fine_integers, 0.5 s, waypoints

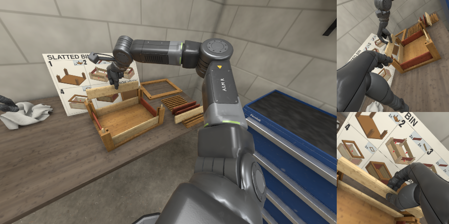R 615 -356 168, 5 3 -100, 97 -22 4, 3, tips 15 37 124, 24 56 125, 7 56 126, -10 43 56, -22 42 51. L 578 21 213, 1 -35 -94, -2 94 -35, 96, tips 15 12 123, 21 -106 124, 4 -106 125, -13 -107 122, -28 -104 102. Base. Head -54 36. Camera 126 -73 475, 37 -66 -65, -80 -58 13
61515,-35620,16775,24469,19544,810,350,1505,3734,12423,2381,5599,12518,739,5567,12560,-993,4335,5562,-2183,4185,5058,57832,2135,21279,-350,30869,-5611,9600,1507,1198,12309,2108,-10568,12423,398,-10622,12529,-1253,-10687,12155,-2814,-10440,10220,0,0,0,-9510,6203

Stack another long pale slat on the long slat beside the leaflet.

61328,-35568,16168,24374,19474,993,0,1771,5933,11567,2169,4611,12133,567,4372,11966,-1023,4275,5586,-2146,4185,5057,57813,2097,21286,-350,30868,-5608,9600,1507,1198,12309,2108,-10568,12423,398,-10622,12529,-1253,-10687,12155,-2814,-10440,10220,21,16,-1,-9489,6203
